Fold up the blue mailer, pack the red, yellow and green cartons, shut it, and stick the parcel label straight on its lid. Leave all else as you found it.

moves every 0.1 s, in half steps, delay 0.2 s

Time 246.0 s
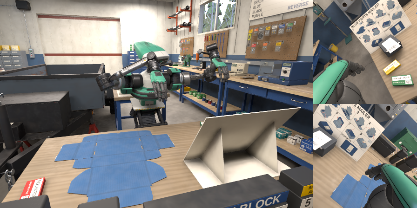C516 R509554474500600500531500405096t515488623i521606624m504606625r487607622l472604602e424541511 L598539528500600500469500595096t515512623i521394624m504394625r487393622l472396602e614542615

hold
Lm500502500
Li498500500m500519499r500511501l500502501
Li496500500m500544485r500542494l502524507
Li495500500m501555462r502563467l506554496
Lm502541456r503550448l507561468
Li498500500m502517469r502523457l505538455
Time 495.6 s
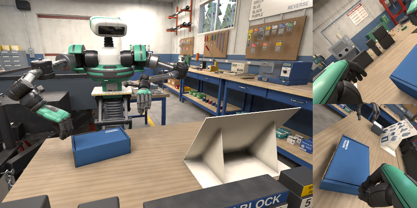C516 R408578408499600507599500517000t515541625i521552626m504553626r488551622l472553609e357518473 L482568454502589454495546588061t515493625i521413626m504421624r488417621l473413609e544528555

Lt500511498m502516469r500523455l504534454
Rt501505499 Li499496499m501504486
Rt501505499 Lm500501493r501501493
Lm500500495r501500498
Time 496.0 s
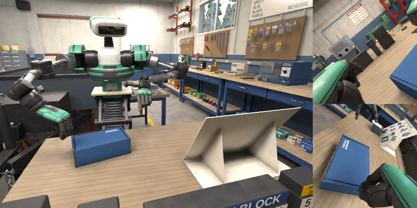C516 R408578408499600507599500517000t515542624i522552626m504553625r488551622l472553609e357518473 L482568454502589454495547588071t515512623i515395624m506457580r489460570l478462567e544528555

Ri499496498 Lr501500498l501500498
L515500505t500496501i500504501r500500497l501499496
Rm500499500 L554502513498496500500t500491501i500509501r500500498
L590502522496492501500t500489501i500511501
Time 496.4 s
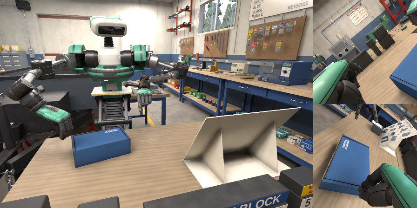C516 R408578408499600507599500517000t515543625i521552626m504553625r488551622l472553609e357518473 L482568454502589454495547588071t515512623i515395624m506457575r490460568l479462562e544528555

L604502527496492499500t500487500i500513500
L604502529496492499500t500488500i500513500
L604504527496492499500t500488500i500513500
Ri500496499 L603504526496492499500t500487500i500513500
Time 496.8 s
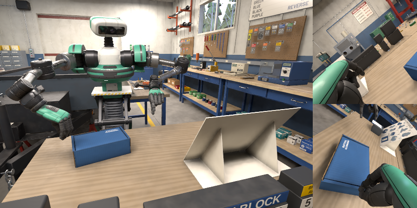C516 R408578408499600507599500517000t515543625i521552626m504553625r488551622l472553609e357518473 L503569459505587451490549587046t515496624i515412625m506457575r490460566l479461560e548516571

Rt500504498 L603502526496490499500t500488500i500513500
L603504526496490501500t500490500i500512500
L603504526496490501500t500491500i500504500
L603504526498492498500t500492500i500504500
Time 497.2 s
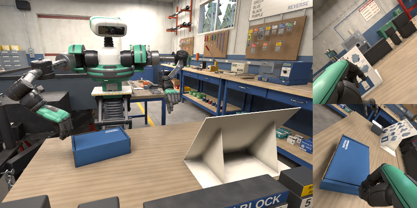C516 R408578408499600507599500517000t514543624i522552626m504553625r488551622l472553609e357518473 L525570464508585449485552584024t515481624i515428625m506457575r490460566l479461560e547505581

L601502526498492498500t500496499i500507499m500500499r500500499
L601502526496490499500t500501500i499500500m500500499
L604502527496490499500t500496499i500504499
L601504526496492501500t501482496i502514496m500500498r500499498l500500498
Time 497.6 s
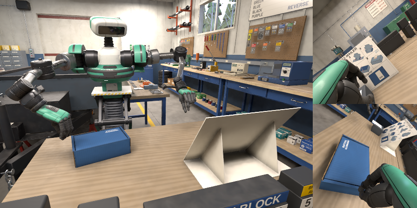C516 R408578408499600507599500517000t514543624i522552626m504553625r488551622l472553609e357518473 L547570469512584447480554582015t515475624i515434625m506457574r490460566l479461560e545500587

L595504525496492501500t501500500i500499500m500500501r500500501l500500501
L582502522498492498500t500504501i499495501r500500501l500500501
L561500516498494498500l500500501
L535500509498496500500
